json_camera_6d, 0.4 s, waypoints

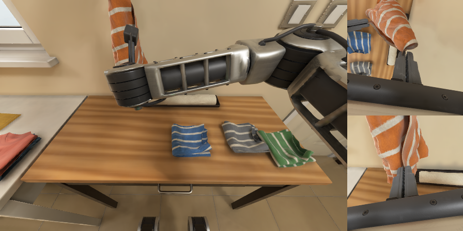R -127 -135 386, -27 -41 87, 96 -22 19, 2. L -127 -344 291, 1 46 89, 1 -89 46, 2. Base. Head 0 46. Camera 1259, 0 -70 -72
{"right": {"position": [-0.127, -0.135, 0.386], "rotation": [-0.110, -0.886, -0.450, 0.957, -0.217, 0.193], "gripper": 0.002}, "left": {"position": [-0.127, -0.344, 0.291], "rotation": [-1.000, -0.003, 0.013, 0.009, -0.887, 0.461], "gripper": 0.002}, "base": [0.000, 0.000, 0.000], "head": [0.000, 0.799]}

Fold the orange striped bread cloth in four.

{"right": {"position": [-0.127, -0.135, 0.387], "rotation": [-0.116, -0.886, -0.449, 0.953, -0.227, 0.200], "gripper": 0.000}, "left": {"position": [-0.127, -0.344, 0.291], "rotation": [-1.000, -0.011, 0.010, 0.014, -0.887, 0.461], "gripper": 0.002}, "base": [0.000, 0.000, 0.000], "head": [-0.001, 0.799]}
